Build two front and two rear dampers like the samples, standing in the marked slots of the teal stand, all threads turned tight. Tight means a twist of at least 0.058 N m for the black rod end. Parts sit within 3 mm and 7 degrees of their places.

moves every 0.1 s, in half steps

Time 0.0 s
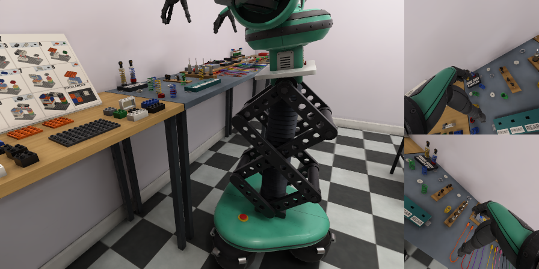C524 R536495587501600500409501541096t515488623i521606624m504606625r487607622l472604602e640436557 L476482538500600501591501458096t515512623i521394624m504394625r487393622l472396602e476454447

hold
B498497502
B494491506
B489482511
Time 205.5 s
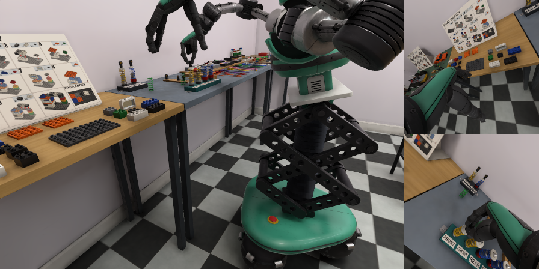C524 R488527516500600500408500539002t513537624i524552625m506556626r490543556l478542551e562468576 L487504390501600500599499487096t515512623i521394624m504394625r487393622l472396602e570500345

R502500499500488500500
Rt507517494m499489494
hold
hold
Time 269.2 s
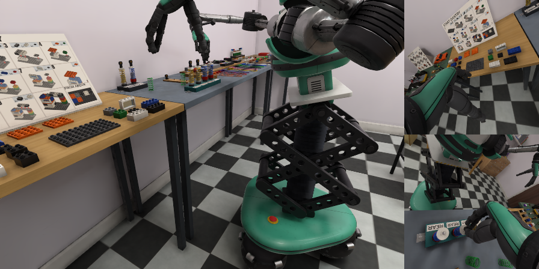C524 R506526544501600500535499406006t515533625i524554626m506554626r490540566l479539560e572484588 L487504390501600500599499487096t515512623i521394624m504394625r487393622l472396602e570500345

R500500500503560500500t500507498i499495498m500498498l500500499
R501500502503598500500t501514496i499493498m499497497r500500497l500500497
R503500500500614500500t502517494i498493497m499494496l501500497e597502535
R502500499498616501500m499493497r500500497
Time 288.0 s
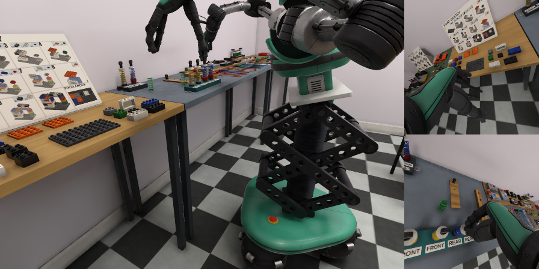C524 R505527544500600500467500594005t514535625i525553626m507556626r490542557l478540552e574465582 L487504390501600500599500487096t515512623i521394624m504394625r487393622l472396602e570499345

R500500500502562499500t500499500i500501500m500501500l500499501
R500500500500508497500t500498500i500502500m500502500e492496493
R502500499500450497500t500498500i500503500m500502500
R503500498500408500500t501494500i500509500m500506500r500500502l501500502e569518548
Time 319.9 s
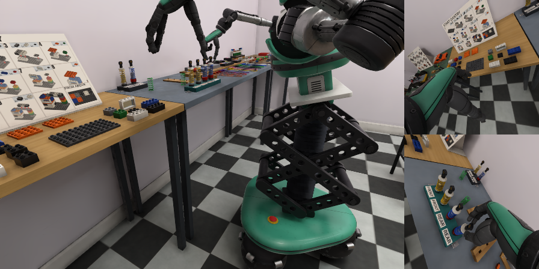C524 R514526556502600501401502483025t515527624i523566625m506567626r490540563l478539559e613490596 L487504390501600500599499487096t515512623i521394624m504394625r487393622l472396602e570500345

R501498502497390500500r500500502l500500501
R500498503496390501500r500500502e470486500
R500500500497388500500r500500502
R500498500498386501500e429468496 Le503496500
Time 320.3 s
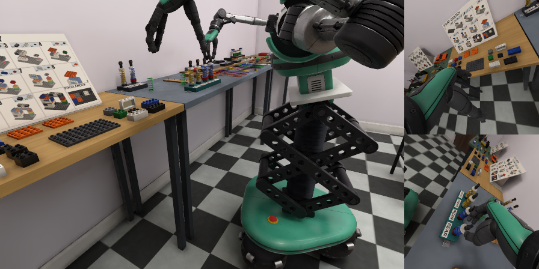C524 R514526556502600501444501417025t515527625i523566625m506567626r490540566l478539559e607488596 L487504390500600500599500487096t515512623i521394624m504394625r487393622l472396602e570499345

R500500500498386501500t500501500m500499499
R500498503498386501500t500506500i500496500m500494499
R498500501499386498500e399480479
R500500500499414498500t500505500i500496500
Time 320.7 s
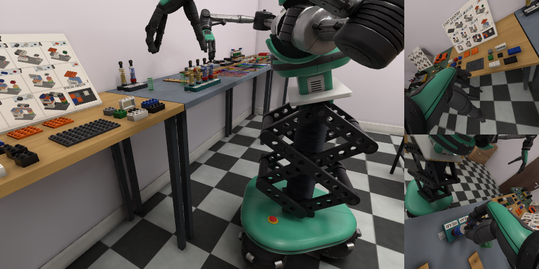C524 R514526557501600500520499402016t515532625i523563625m506562625r490540566l478539559e589483593 L487504390501600500599499487096t515512623i521394624m504394625r487393622l472396602e570499345

R500498500500458500500t500505500i500496500m500496500
Rt500505500i500496500m500496500
Rt500505500i500496500m500496500
Rt500505500i500495500m500496500
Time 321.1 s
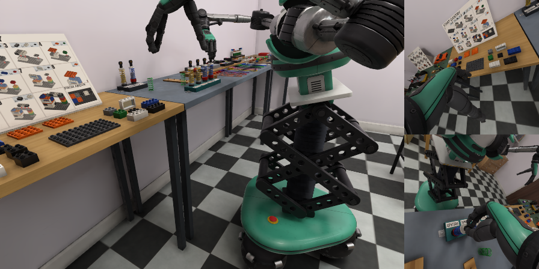C524 R514526557500600500530500405007t515536625i523559625m506557625r490540566l478539559e584482592 L487504390500600500599500487096t515512623i521394624m504394625r487393622l472396602e570499345

Rt500503500i500495500m500496500
R499500498502510499500t500502499i500499500m501500500
R500502500502550499500t501508497i500498499m500499499r500500499e540504513
R503502500500590500500t501514495i499496498m500496498r500500497l501500497
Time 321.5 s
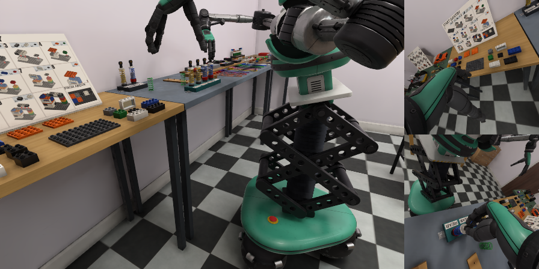C524 R514526557501600501507501400005t515538624i524557626m506557625r490540565l478539559e587482593 L487504390501600500599499487096t515512623i521394624m504394625r487393622l472396602e570499345

R503500500500610500500t502516494i499493497m499493496
R502500499500616500500r500500497
R499500498501616502500r500500497l501501498
R499498498500614503500m500493497r500500497l501501498
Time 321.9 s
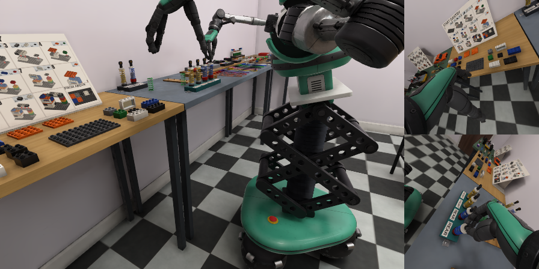C524 R514526557502600501432502427003t515539624i524557625m506557624r490540562l479540556e606487596 L487504390501600500599499487096t515512623i521394624m504394625r487393622l472396602e571499345

R500498497500612503500r500500497l500501498
R500498497501610502500
R499498498501608502500r500501497l500500498
R497500500501608502500e482478499 Le501500502
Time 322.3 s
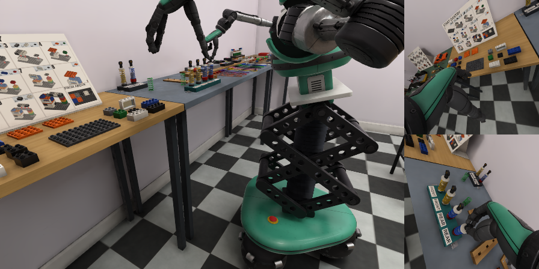C524 R514526556501600500400501496003t515539624i524557625m507557625r491540558l479540553e613490596 L487504390501600500599499487096t515512623i521394624m504394625r487393622l472396602e571499345

R497500500500610500500l500501498
R497498500500614500500e427444493
R497500500502616499500r499501499l500501499
R498500501504616499500t502512496i499495498m499494497e392430474
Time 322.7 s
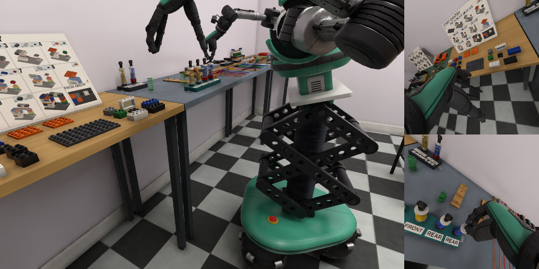C524 R514527556501600499429501570003t515539624i524557625m507557625r490541557l478541552e601480595 L487504390501600500599499487096t515512623i521394624m504394625r487393622l472396602e570499345

R498498501503614498500t501504499i499498499m500498499r500501500
R501498502502610499500t500499500i500501500m500501500r501499501e400448458
R500498500502574499500t500499500i500501500m500501500
R500498500502526499500t500499500i500502500m500502500
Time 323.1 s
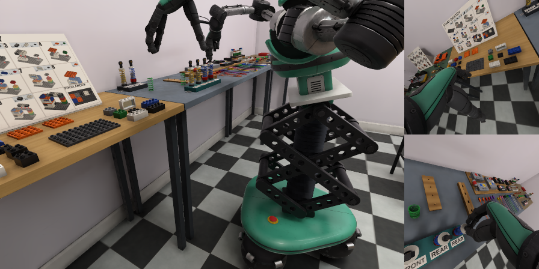C524 R513526557500600500484500599007t515536624i524558625m507559625r491540558l478541552e582470588 L487504390501600500599499487096t515512623i521394624m504394625r487393622l472396602e570499345

R503500500500464497500t500498500i500503500m500502500
R503500500500416497500t500494500i500505500m500505500l500499501
R503500500500392500500t500491500i500507500m500507500r499499502e599546538
R503500500500386500500r499501505l500498505
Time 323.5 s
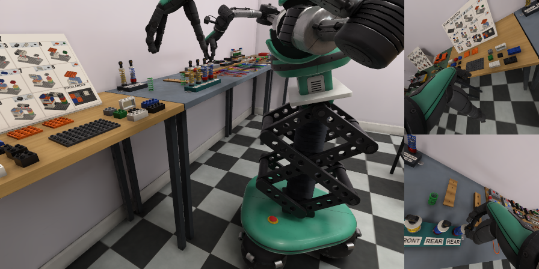C524 R514527556501600500432501573020t515530624i524564625m507565625r490540559l478540553e593476593 L487504390501600500599499487096t515512623i521394624m504394625r487393622l472396602e570499345

R503498498500386500500r499501505
R502500499498386501500r500500504
R501500502498388501500r500499503l500500502
R501500502498390501500r500500502
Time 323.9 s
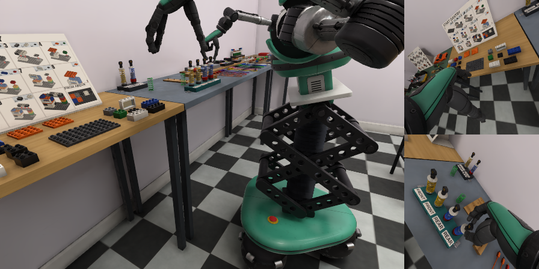C524 R514526556502600501400502501024t515527624i524566625m507567625r490540564l478539557e611488596 L487504390501600500599499487096t515512623i521394624m504394625r487393622l472396602e570499345

R501498502498390501500r500500502l501500502
R501498502498390501500
R501500502497390500500r500500501e467486500
R500500500497388500500l500500501 Le496504501
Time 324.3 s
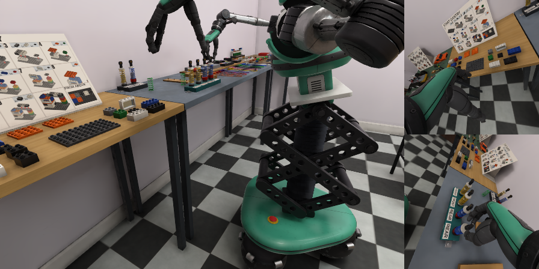C524 R514526557501600501429502429024t515527624i524566625m507567625r490540566l479539559e610489596 L487504390500600500599500487096t515512623i521394624m504394625r487393622l472396602e571499345

R498498501497386500500e425468494
R498500501497386500500t500501500
R498496501498386501500t500505500i500496500m500496500
R502500499500388500500e401480475
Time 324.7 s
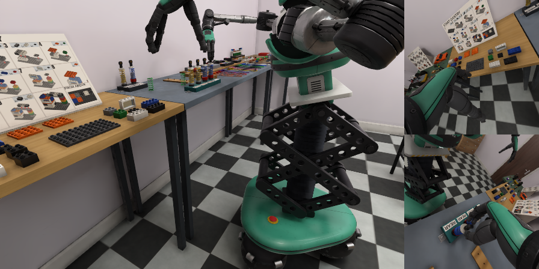C524 R514526557501600500493500400022t515529624i524565625m507566625r490540566l479539560e593484594 L487504390501600500599500487096t515512623i521394624m504394625r487393622l472396602e570499345

R500498500499418498500t500505500i500496500m500496500
R500500500499462498500t500505500i500496500m500496500
Rt500504500i500496500m500496500
Rt500504500i500496500m500495500
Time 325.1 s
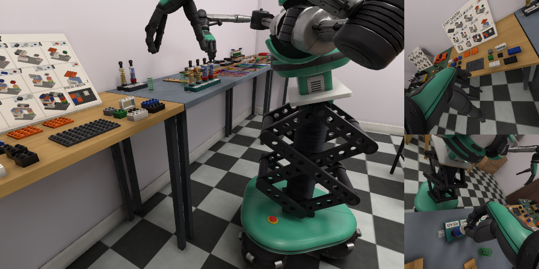C524 R514527557501600499530499405009t515535624i524559625m507560625r490540566l479539560e584482592 L487504390501600500599499487096t515512623i521394624m504394625r487393622l472396602e570499345

Rt500505500i500496500m500495500
Rt500505500i500496500m500495500
R500498500502514499500t500500499i500495500m500498500
R500500500503554500500t501505498i499498499m499498499e547502509
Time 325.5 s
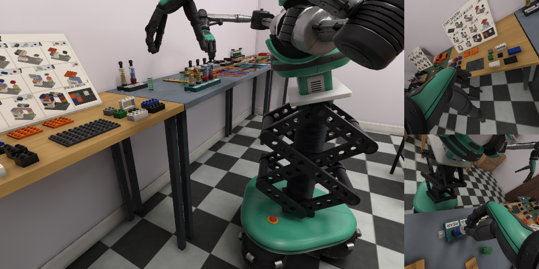C524 R514526557502600500522500402006t515536625i524556626m507556626r490540566l479539560e585482592 L487504390501600500599499487096t515512623i521394624m504394625r487393622l472396602e570499345

R500500500501592502500t501512495i498497498m499496497r500500497l500500498
R503500500500612500500t502518494i498496498m499494497l501500497
R503500500500616500500t502516495i499495498r500500497
R499498498501614502500i499494498m500493497r500500497l501501497
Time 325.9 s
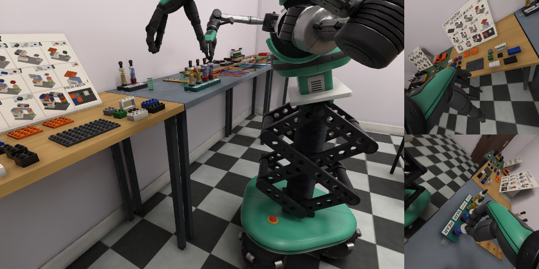C524 R514527557502600501446502416003t515539624i523557625m506557625r490540563l479539557e602486596 L487504390501600500599499487096t515512623i521394624m504394625r487393622l472396602e570499345

R499498498500612503500t502513495r500500497
R500498497500612503500r500500497l500500498
R500498497501610502500r500500497l500500498
R499498498500608500500
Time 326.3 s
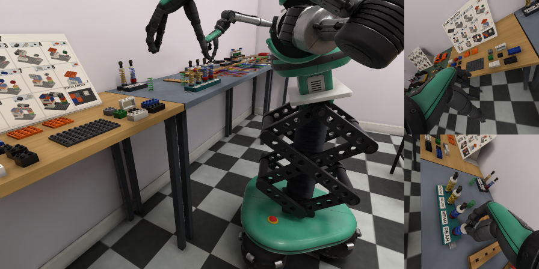C524 R514527556502600500405502470003t515538624i523557625m507557625r490540560l479540554e614490596 L487504390501600500599499487096t515512623i521394624m504394625r487393622l472396602e570499345

R497498500500608500500r500501497l500501498e479474499 Le501500502
R497500500501612502500
R498498501503614500500
R497498500502614499500r499501499l500501499e405430484
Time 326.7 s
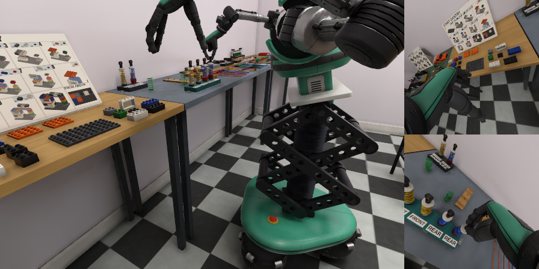C524 R514527556501600499417501556003t515538624i523557625m507557625r490541557l478541552e605483595 L487504390501600500599499487096t515512623i521394624m504394625r487393622l472396602e570499345

R498500501502614499500t501510496i499495498m499495497r500501499
R498500501502616499500t500503499i500498499m500498499r500501500
R500498500502608499500t500499500i500501500m500501500r500499501l500499501e399454459
R500498500503570498500t500499500i500502500m500502500
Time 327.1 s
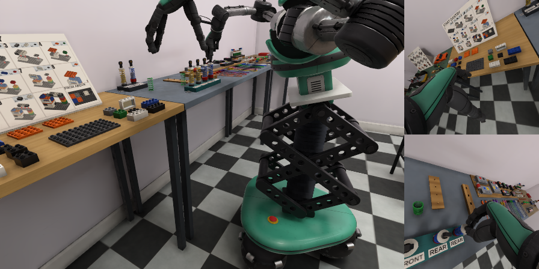C524 R513526557500600500479500598006t514536624i523557625m507558625r490541557l478541552e584471589 L487504390501600500599499487096t515512623i521394624m504394625r487393622l472396602e570499345

Rt500499500i500503500m500502500
Rt501498500i500503500m500502500
R503500500499500498500t501494500i500506500m500505500r500500501l501500501
Rt501492500i500507500m500507500r500499503l501499504
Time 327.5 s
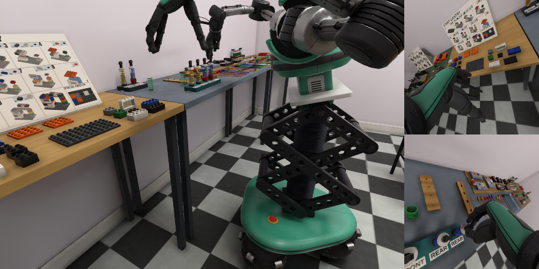C524 R514527557501600500484500599015t515532624i523562625m506562625r490540558l478540553e581470587 L487504390501600500599499487096t515512623i521394624m504394625r487393622l472396602e570499345

R500500500499492498500t500493500r500500505
R500498500500454500500l500500503
R502498499500412500500r500500502l500500503e578530534
R504498499500390500500r500500502l500500502
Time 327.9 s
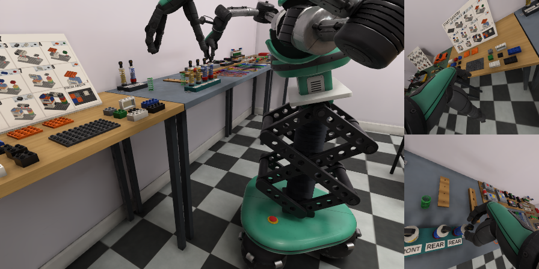C524 R513527556502600500446501584024t515527624i523566625m506567625r490540563l478540558e589473591 L487504390501600500599499487096t515512623i521394624m504394625r487393622l472396602e570499345

R504500499498386501500r500500502
R502500499498384501500r500500502l500500501
R500500500498384501500r500500502
R501500502498388501500l501500501
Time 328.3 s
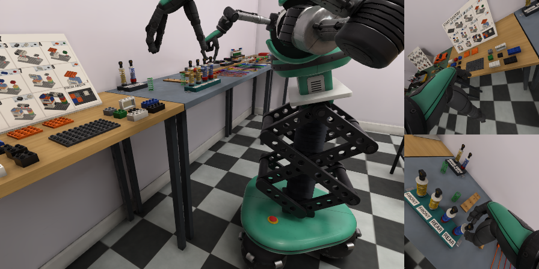C524 R514527556502600500401502517025t515527624i523566625m506567625r490540565l478540559e609486596 L487504390501600500599499487096t515512623i521394624m504394625r487393622l472396602e571499345

R501498502498394501500
R501498502498396501500
R501498502498396501500e492496499
R501500502498392501500 Le497506500
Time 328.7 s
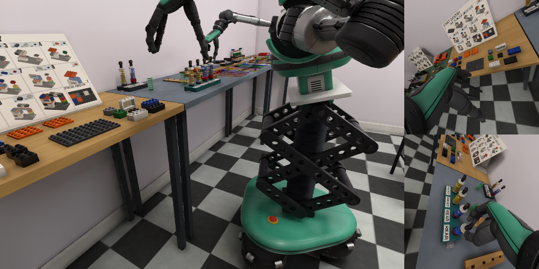C524 R514526556502600501417502445025t515527624i523566625m506567625r490540566l479540559e612490596 L487504390500600500599500487096t515512623i521394624m504394625r487393622l472396602e571499345

R500500500498388501500e445472497
R498502501497386500500
R498496501498386501500i500501500
R500500500497384500500t500504500i500497500m500495500e404474482
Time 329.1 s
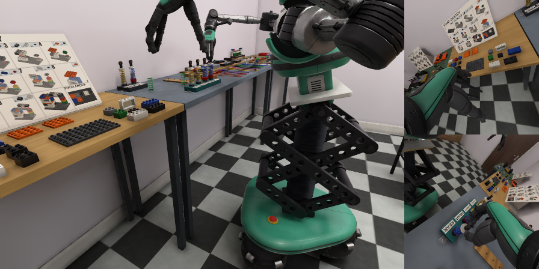C524 R514527557501600500483500401025t515527624i523567625m506566625r490540566l479540559e598484595 L487504390501600500599499487096t515512623i521394624m504394625r487393622l472396602e570499345

R500500500500384500500
R498500501500414500500t500504500i500496500m500495500
R500498500500458500500t500504500i500496500m500495500
Ri500496500m500495500
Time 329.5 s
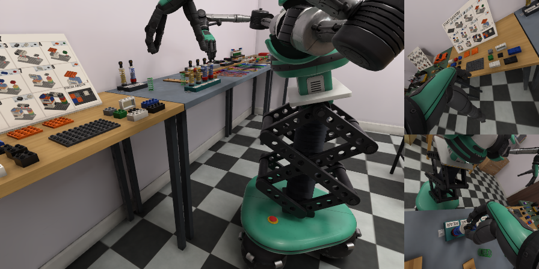C524 R514526557500600499533499406013t515532624i523562625m506560625r490540566l479540559e584481592 L487504390501600500599499487096t515512623i521394624m504394625r487393622l472396602e570500345

Rt500504500i500496500m500495500
Rt500504500i500496500m500495500
Rt500504500i500496500m500495500
R500500500500510500500t500502500i500496500m500499500
